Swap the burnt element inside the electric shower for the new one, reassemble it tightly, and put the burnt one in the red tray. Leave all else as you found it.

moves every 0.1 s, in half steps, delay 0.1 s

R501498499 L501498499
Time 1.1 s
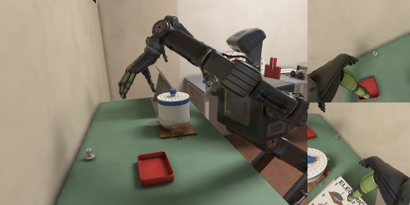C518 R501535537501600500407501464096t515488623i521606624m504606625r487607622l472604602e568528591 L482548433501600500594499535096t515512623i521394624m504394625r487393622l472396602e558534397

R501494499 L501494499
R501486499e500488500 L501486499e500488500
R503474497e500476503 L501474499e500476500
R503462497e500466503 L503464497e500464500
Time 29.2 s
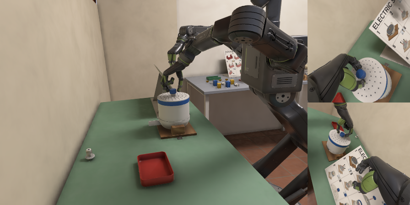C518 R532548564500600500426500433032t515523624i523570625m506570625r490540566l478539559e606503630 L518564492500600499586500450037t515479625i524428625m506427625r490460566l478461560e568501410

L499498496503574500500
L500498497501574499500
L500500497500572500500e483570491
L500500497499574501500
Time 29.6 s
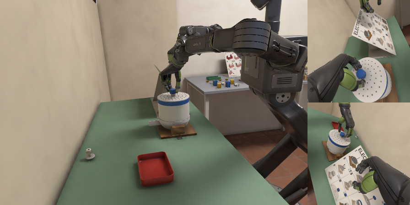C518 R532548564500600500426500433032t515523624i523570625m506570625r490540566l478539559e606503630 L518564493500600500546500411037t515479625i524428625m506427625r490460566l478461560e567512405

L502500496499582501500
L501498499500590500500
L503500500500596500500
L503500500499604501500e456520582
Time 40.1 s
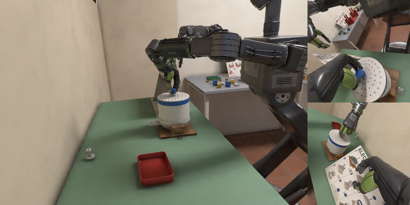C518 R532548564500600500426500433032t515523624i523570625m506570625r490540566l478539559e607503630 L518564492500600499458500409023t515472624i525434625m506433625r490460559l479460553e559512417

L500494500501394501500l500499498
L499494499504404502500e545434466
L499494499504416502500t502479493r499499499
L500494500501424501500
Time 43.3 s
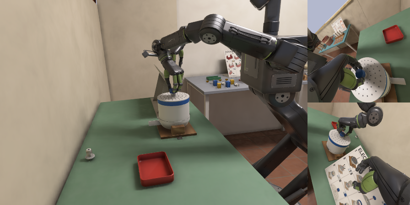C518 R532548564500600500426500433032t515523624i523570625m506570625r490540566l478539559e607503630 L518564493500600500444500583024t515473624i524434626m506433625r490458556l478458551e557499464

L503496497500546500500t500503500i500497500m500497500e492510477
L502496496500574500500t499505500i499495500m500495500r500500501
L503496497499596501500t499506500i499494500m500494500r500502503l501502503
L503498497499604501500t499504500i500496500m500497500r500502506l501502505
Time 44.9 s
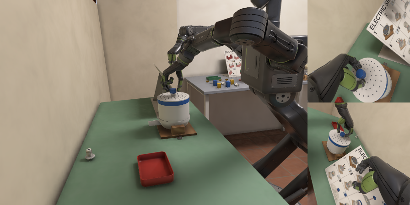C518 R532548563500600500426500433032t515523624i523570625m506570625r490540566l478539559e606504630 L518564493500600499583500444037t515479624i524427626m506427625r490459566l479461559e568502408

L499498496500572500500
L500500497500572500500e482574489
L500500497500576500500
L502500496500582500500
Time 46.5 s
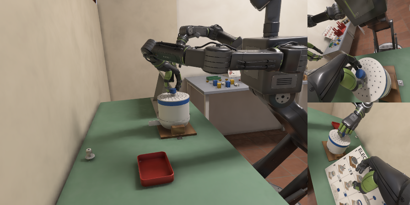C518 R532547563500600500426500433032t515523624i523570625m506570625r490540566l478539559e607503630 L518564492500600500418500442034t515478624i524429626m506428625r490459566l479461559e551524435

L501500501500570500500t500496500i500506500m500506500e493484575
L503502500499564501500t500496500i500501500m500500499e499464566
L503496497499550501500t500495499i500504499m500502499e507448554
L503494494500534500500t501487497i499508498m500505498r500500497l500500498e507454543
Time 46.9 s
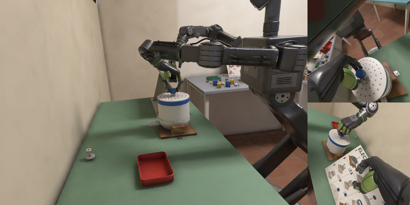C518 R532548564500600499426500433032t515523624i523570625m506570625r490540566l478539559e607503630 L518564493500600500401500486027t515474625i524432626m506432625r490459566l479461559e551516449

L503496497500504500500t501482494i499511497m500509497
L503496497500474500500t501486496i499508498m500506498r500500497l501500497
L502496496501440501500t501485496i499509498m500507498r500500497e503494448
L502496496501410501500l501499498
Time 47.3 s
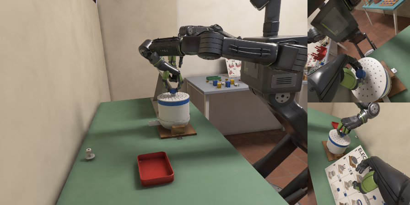C518 R532548564500600500426500433032t515523624i523570625m506570625r490540566l478539559e606503630 L518564493500600500402500481024t515473624i524434626m507433625r490460563l479461557e552513445

L503496497500394500500t502484495i498510497m499508497r500500497l500500498
L503496497503388500500t503482495i498511497m499510497r500500497l500500498e525508383
L500494497503386500500t504479494i498512497l500500498
L500494497503388500500m500510497r500499497l500499498
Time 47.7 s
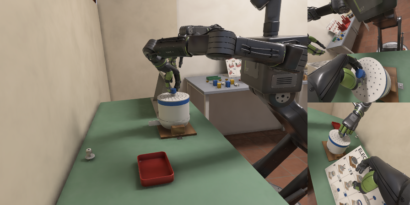C518 R532548564500600499426500433032t515523624i523570625m506570625r490540566l478539559e607504630 L518564492500600499445499417023t514472624i524434626m506433625r490460559l479460554e558513421

L501494499503394503500i498512496l500499498e548458425
L501494499503400503500i498513496
L501494499504406502500e545432472
L500494500503418500500r499499499l500499499
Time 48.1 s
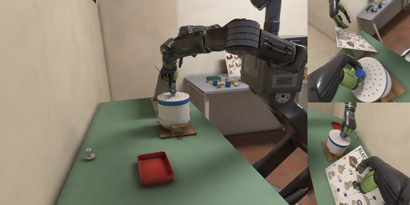C518 R532547564500600499426500433032t515523624i523570625m506570625r490540566l478539559e607504630 L518564492500600499520499402023t515472624i525434626m507434625r490459557l479459552e568501410

L501494501501426501500e537404531
L501494501501430501500
L501494501501438499500t503484496i498509498m499506498r500499499
L501492501501442499500t503485496i498508498
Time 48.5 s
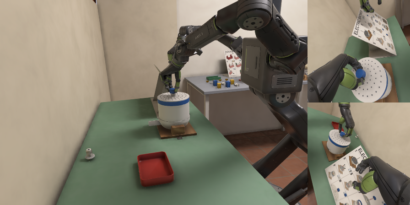C518 R532548563500600500426500433032t515523624i523570625m506570625r490540566l478539559e606504630 L518564492500600500568500427023t515473624i525435626m507434625r490458556l478458551e575481420

L503494500500444500500t503482494i498509497m499507497e532432585
L503494500500440500500t503480494i498510497m500508497e520458566
L503494500500432500500t503478492i498512496e504482545
L503494500501426501500t503478493e490500534
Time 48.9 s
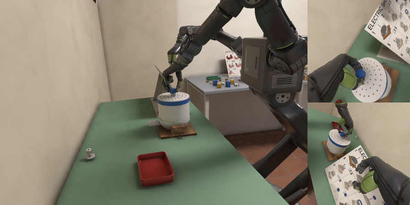C518 R532548564500600500426500433032t515523624i523570625m506570625r490540566l478539559e606503630 L518564492501600500593499463024t515473624i524434626m506434625r490457556l478458551e580470435

L501494501501416501500m500509496e474518527
L500494500501402499500e455534531
L500494500501390499500e441552536
L500494500500388500500e433568540
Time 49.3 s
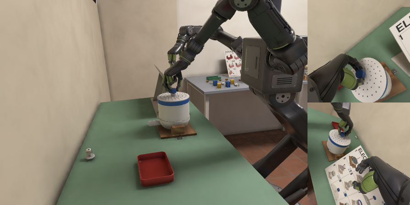C518 R532547564500600500426500433032t515523624i523570625m506570625r490540566l478539559e606503630 L518564492500600500596500529023t515473624i524435626m506434625r490457556l478458551e571477442

L500494500500388500500e432582539
L501494499501388499500e445576546
L503490497501414499500t506479494
L504490499500458497500
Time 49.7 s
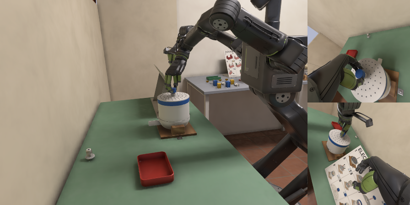C518 R532548564500600500426500433032t515523624i523570625m506570625r490540566l478539559e606503630 L518563493499600500544500590023t514473624i524435625m506434625r490457556l478458551e561490451

L503490497
L504494496t505478493
Lt503481494i498510497m500506498
Lt502484496i498509498m500504499r500499500
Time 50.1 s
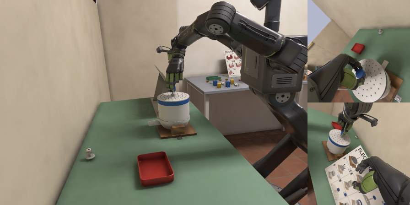C518 R532548564500600500426500433032t515523624i523570625m506570625r490540566l478539559e606503630 L518562493499600500535500594023t516473624i524434625m506435625r490457556l478458551e560490451

hold
Lt502485496
Li499510497m500506498
hold
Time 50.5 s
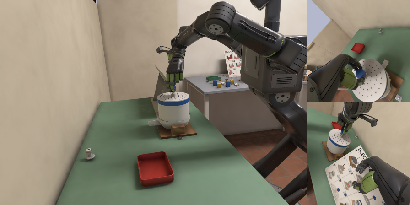C518 R532548564500600500426500433032t515523624i523570625m506570625r490540566l478539559e606503630 L518562493500600500535500594024t517472624i524434626m506434625r490457556l478458551e560491451

L503498497
hold
hold
L503464492500512500500
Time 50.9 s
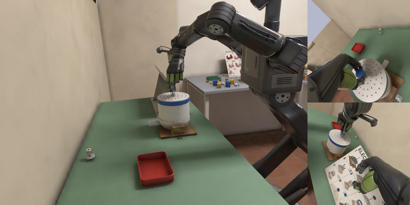C518 R532548564500600500426500433032t515523624i523570625m506570625r490540566l478539559e606503630 L518562493500600500535500594024t517473624i524434626m507434625r490457556l478458551e560491451

L505438482500528500500
L510458455500550500500
L511498427500566500500t501484495i498510497
L510530414500568500500e529506372
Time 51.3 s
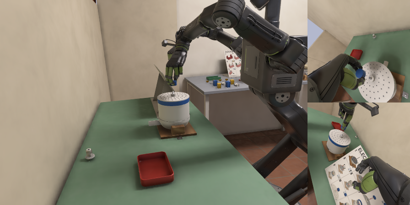C518 R532548564500600499426500433032t515523624i523570625m506570625r490540566l478539559e606503630 L519555484500600500565500576024t517472624i524434626m507434625r490457556l478458551e566486434

L510552411500562500500t501482495i498511497m499507498e531522378
L511562416500560500500t501480493i498512496m499508497
L511568421500558500500t502479493i498513496
L511576430500558500500e538574388
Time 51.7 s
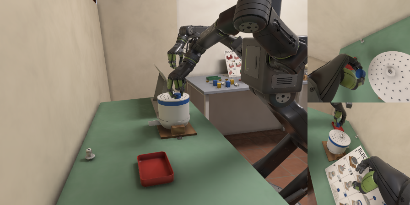C518 R532548564500600499426500433032t515523624i523570625m506570625r490540566l478539559e606504630 L521568465501600500592500539023t516472624i524434626m506434625r490457556l478458551e573494408

L509584439501558501500e541600394
L507592449500560503500e543608408
L506592459499562501500e545600428
L505590470500558500500
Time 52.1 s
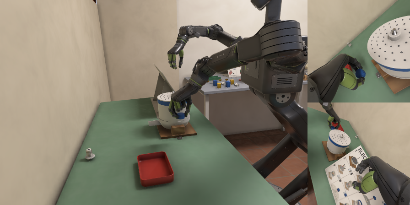C518 R532547563500600500426500433032t515523624i523570625m506570625r490540566l478539559e606504630 L523588454500600500600499493023t516472624i524434626m506434625r490457556l478458551e583515388

L502584482501552501500
L502572490500544503500e512544486
L500562494500536500500e503536494
L500552497500526500500e497532500
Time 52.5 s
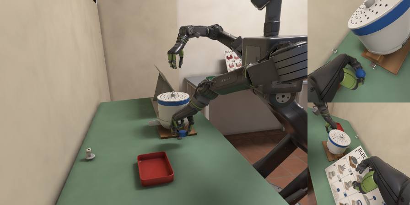C518 R532548563500600500426500433032t515523624i523570625m506570625r490540566l478539559e606504630 L524605452500600500591500460023t516472624i524434626m506434625r490457556l478458551e586525384

L500542497500516500500e496532501
L500528497t501483495i498511497m500507498e499518499
L501518499t500486496i499510497m501505498
L501508501501500501500
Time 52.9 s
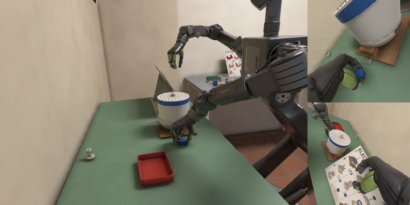C518 R532547563500600500426500433032t515523624i523570625m506570625r490540566l478539559e606503630 L523611451500600500588500453023t515473624i523434625m506434625r490457556l478458551e586529384

Lt501484496
Lt502482495i498510497m500506498
Lt503479494i498511497m499507498
Lt502483496i498509498m500506499
Lt501494499i500503500m500502500
L503502497t500501500i500499500m501499500
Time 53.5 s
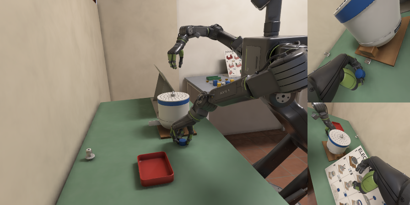C518 R532547563500600500426500433032t515523624i523570625m506570625r490540566l478539559e606503630 L523611452499600501588501453024t514473624i524434626m507434625r490457556l478458551e586530384

Lt500503500i500497500m500497500
L503496500t500505500i500495500m500495500
L503466500
L503432500i500497500m500497500r500501502l500501501
L503408503t501501500i500498500r500502503l500502504
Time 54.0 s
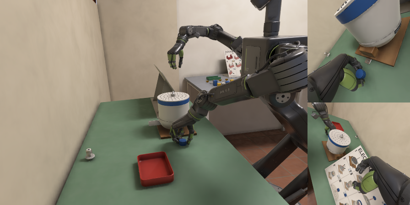C518 R532548563500600500426500433032t515523624i523570625m506570625r490540566l478539559e606503630 L523607451500600500588500453034t514478624i524429626m507429625r490457556l478458551e588527383

L501396507m500499500r500502507l500501503
L501392510r500500505l501501505e510456502
L501394516r500501503
L501396524t500501500r500500502l500500503
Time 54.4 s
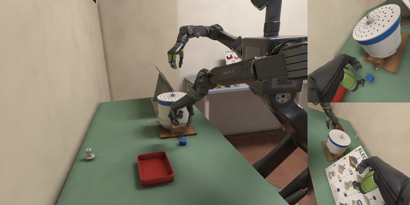C518 R532548563500600500426500433032t515523624i523570625m506570625r490540566l478539559e606504630 L523585453500600500588500453035t515478624i524428626m507428625r490459562l478460556e591518382

L497398532r500500502l500500502
L496408545r500500502l500500502
L495420559r500500502e465450538
L495442573e456448549
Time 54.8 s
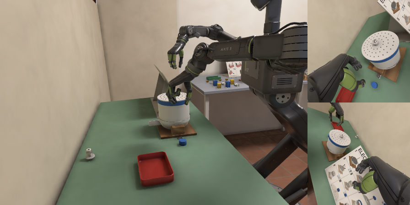C518 R532547563500600500426500433032t515523624i523570625m506570625r490540566l478539559e606504630 L522564461500600500588500453036t515479624i524428626m507428625r490459565l478460559e586509388

L493464580r500501501l501501501
L493480580
L493488572
L495492568
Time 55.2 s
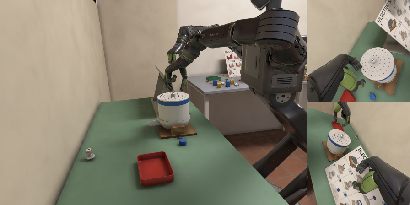C518 R532548564500600500426500433032t515523624i523570625m506570625r490540566l478539559e606503630 L520557479500600500588500453036t515479624i524428626m507428625r490460566l479461560e576502400

L495498562
L495512548e472490543
L497524532
L501532516
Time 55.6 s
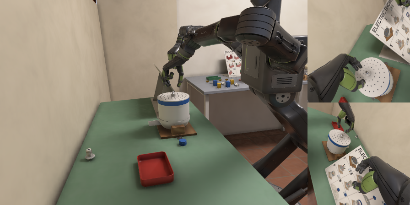C518 R532547564500600500426500433032t515523624i523570625m506570625r490540566l478539559e606503630 L518559491500600500588500453036t515479624i524428626m507428625r490460566l479461560e569500409

L503536503
L503530497
L503524497
L503518497
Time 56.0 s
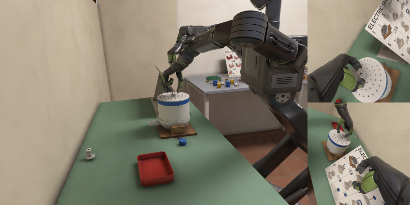C518 R532548564500600500426500433032t515523624i523570625m506570625r490540566l478539559e606503630 L518566492500600500588500453036t515479624i524428626m507428625r490460566l479461560e567503409

L501512499
hold
hold
hold
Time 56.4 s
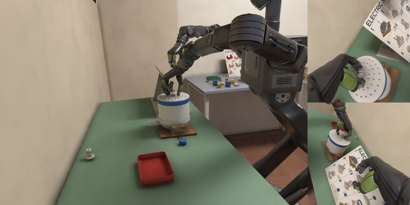C518 R532548564500600500426500433032t515523624i523570625m506570625r490540566l478539559e606503630 L518568492500600500588500453036t515479624i524428626m507428625r490460566l479461560e567504409

hold
Lt500496500i500506500m500505500
hold
Lt500496500i500506500m500505500
Lt500496500i500506500m500505500
Li500506500m500505500
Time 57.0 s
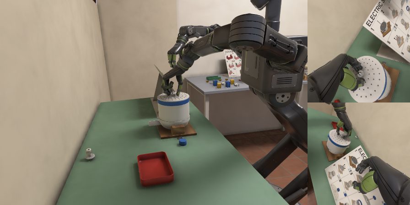C518 R532548564500600500426500433032t515523624i523570625m506570625r490540566l478539559e606503630 L518568492500600500588500453026t515475624i524434626m507433625r490460566l479461560e567504409

Lt500497501i499506500m500505500
Lt500496501i499507500m500505500
Lt500496500i500501500m500506500
Lt500497499i500503499m500501499
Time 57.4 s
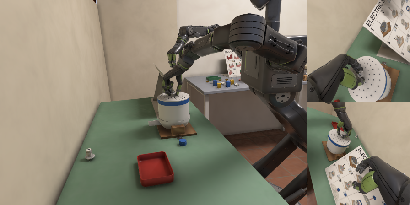C518 R532548564500600500426500433032t515523624i523570625m506570625r490540566l478539559e606503630 L518568492500600500588500453018t515472625i524440626m507438626r490460566l479461560e567504409

Lt501490497i499506498m499504498r500500499l500499499
Lt502482495i498510497m499508496r500500497l500500497
Lt501484496l501500497
L503492497i498510497r500500497l501500497
L503466497r500500497l501499497
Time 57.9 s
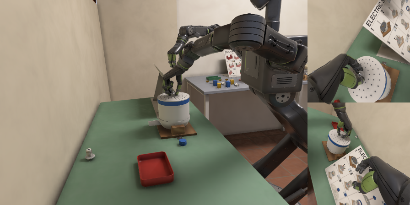C518 R532548564500600500426500433032t515523624i523570625m506570625r490540566l478539559e606503630 L518568492500600500588500453015t515470625i524441626m506439625r490460563l479461557e567504409

L503436494t501484495i498511496m500509496e516470499
L505418485t502482494r500500497l500500498e524464491
L505418468t502481494i498511496m499510496r500500497l500500498
L507450437t502480493l500500498
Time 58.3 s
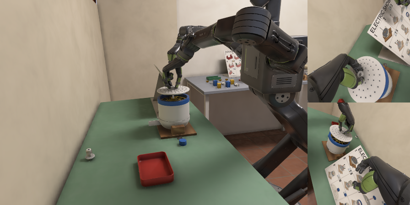C518 R532548564500600499426500433032t515523624i523570625m506570625r490540566l478539559e607503630 L519555490500600500588500453015t515470625i524441626m507439625r490460560l479460554e572498407

L508490408t502479493i498511496r500499498l500499498
L508516397t503478492i497512495m500511495
L509528398r499499499l500499499e555538433
L511530400r499499499l500499499e557540438
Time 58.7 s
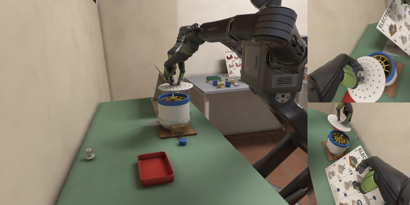C518 R532548563500600500426500433032t515523624i523570625m506570625r490540566l478539559e606504630 L520554471500600500588500453014t514470624i524442626m506439625r491459558l479460552e583505391

L511530403e560544441
L511532403e561544448
L509532401t503478493i498512496r500499499
L509530401
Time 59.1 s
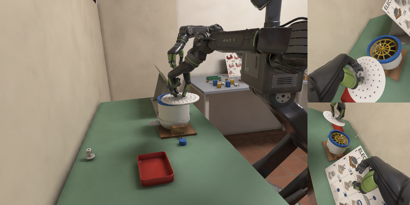C518 R532547563500600500426500433032t515523624i523570625m506570625r490540566l478539559e606503630 L522561450500600500588500453015t514470624i523441626m506439625r490459557l478459551e597515380

L509532401
L509532401
L509530401
L509530401
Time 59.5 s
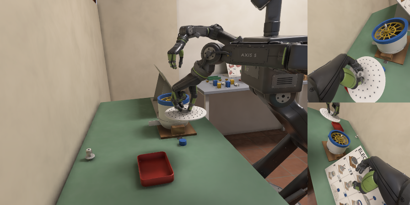C518 R532547563500600500426500433032t515523624i523570625m506570625r490540566l478539559e606503630 L524568428500600501588500453015t514470624i524442626m506439625r490458556l478459551e610524374

L511530403
L509530404
L509532404
L509536407
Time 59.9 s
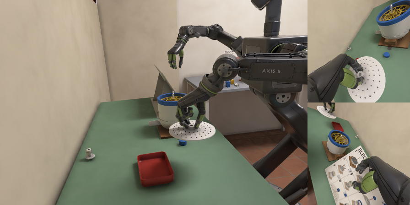C518 R532547563500600500426500433032t515523624i523570625m506570625r490540566l478539559e606503630 L526576406500600501588500453015t514470624i524442626m506439625r490458556l478459551e620530372

L509542410
L509550415
L507558422
L508562438497500500500
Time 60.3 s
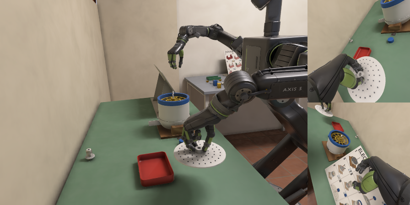C518 R532547563500600500426500433032t515523624i523570625m506570625r490540566l478539559e606503630 L528587386500600501588500453015t514470624i524442626m506439625r490458556l478459551e622531371

L506564454
L502558470
L502554485
L503546494
